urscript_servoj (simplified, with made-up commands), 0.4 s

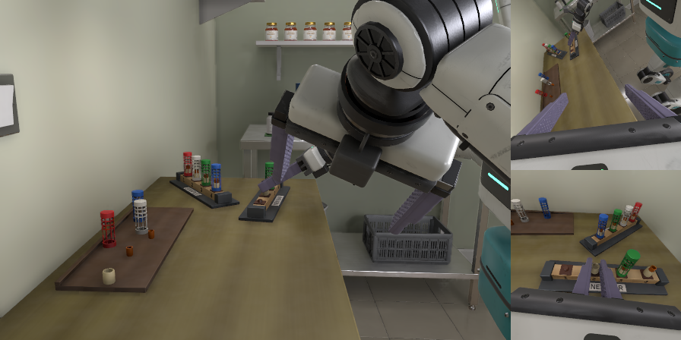R joints 59 71 -53 124 -142 68 60, 577 -336 906, 84 -7 -54, -9 -100 0, 17. L joints 70 78 -31 105 -46 90 -64, 387 258 1060, 17 -76 -62, -93 8 -35, 128. Torso joints 215. Base. Camera 380 747 1196, 20 -95 -22, -98 -20 0
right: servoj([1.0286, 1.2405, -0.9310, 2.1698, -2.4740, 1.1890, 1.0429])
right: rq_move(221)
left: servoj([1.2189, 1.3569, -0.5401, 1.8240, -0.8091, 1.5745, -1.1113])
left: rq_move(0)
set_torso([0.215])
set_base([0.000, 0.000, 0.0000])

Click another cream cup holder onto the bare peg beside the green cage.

right: servoj([1.0251, 1.2459, -0.9288, 2.1720, -2.4799, 1.1806, 1.0472])
right: rq_move(191)
left: servoj([1.2166, 1.3583, -0.5406, 1.8249, -0.8089, 1.5727, -1.1131])
